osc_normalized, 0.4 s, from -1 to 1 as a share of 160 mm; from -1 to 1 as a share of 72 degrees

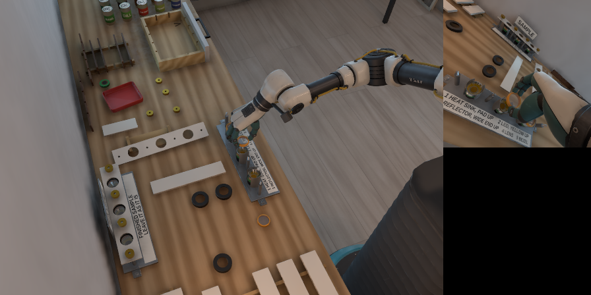R 451 -495 118, 2 0 -100, 100 0 2, 33, tips 16 23 124, 24 71 125, 6 70 125, -10 42 56, -22 41 51. Base. Camera 798 240 1158, -21 -56 -80, -94 35 0

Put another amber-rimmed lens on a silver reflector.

[0.006, -0.018, -0.012, 0.002, 0.001, 0.000, 0.62, 0.000, 0.000, 0.000, 0.000, 0.000, 0.000, 0.000, 0.000, 0.000, 0.000, 0.000, 0.000, 0.000, 0.000, 0.000, 0.002, -0.005, -0.001]
